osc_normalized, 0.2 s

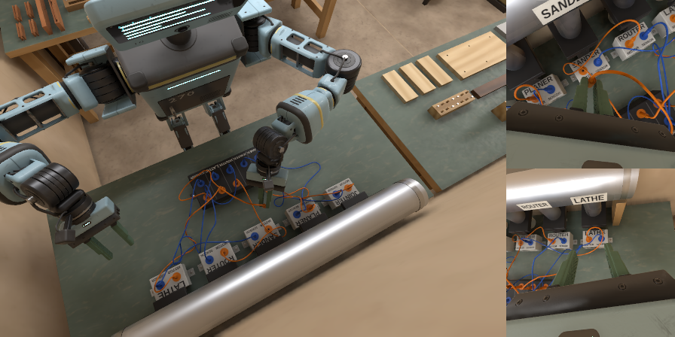R 529 -353 290, 62 12 -78, 17 -99 -1, 46. L 569 38 190, 47 -27 -84, -65 -75 -13, 11. Base. Camera 725 -94 935, -34 19 -92, 45 89 2

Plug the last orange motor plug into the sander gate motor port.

[0.000, 0.000, 0.000, 0.000, 0.000, 0.000, 0.17, 0.205, 0.025, -0.165, -0.185, -0.062, 0.040, 0.99, 0.000, 0.000, 0.000]
